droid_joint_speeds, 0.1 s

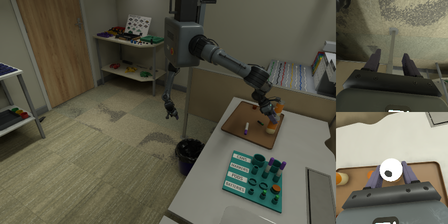R joints 72 67 -103 103 -49 -57 -19, 507 -489 835, 49 -51 -71, -72 -69 0, 53. L joints 8 19 -125 58 34 -61 131, 69 224 441, 42 28 -87, -56 83 0, 60. Torso joints 405. Base. Camera -517 -1295 1581, 27 79 -56, 96 -29 4

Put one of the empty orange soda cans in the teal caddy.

[0.25, 0.42, 0.33, 0.46, -0.71, 0.09, 0.20, 0.47, -0.01, -0.03, 0.01, -0.03, -0.01, 0.00, 0.01, 0.36, 0.002, 0.000, 0.000, 0.00]
